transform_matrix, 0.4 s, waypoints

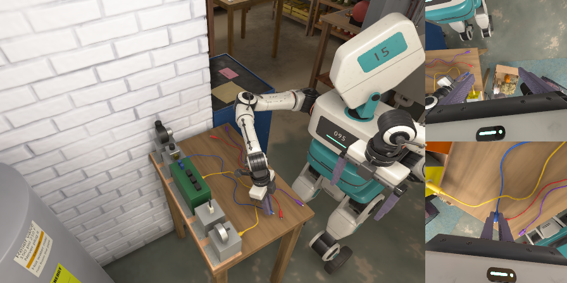R 470 -11 54, -11 23 -97, -90 -43 0, 13. L 390 215 344, 0 0 -100, 0 100 0, 128. Base. Camera 935 356 994, -38 -61 -70, -83 56 -5
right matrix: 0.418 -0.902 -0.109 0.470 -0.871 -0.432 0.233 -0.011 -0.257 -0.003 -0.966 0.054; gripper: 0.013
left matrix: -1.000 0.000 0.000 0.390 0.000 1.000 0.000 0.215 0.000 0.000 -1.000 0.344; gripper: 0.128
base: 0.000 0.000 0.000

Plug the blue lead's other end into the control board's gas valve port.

right matrix: 0.151 -0.987 -0.047 0.483 -0.954 -0.158 0.255 -0.044 -0.259 0.007 -0.966 0.094; gripper: 0.000
left matrix: -1.000 0.000 0.000 0.391 0.000 1.000 0.000 0.215 0.000 0.000 -1.000 0.344
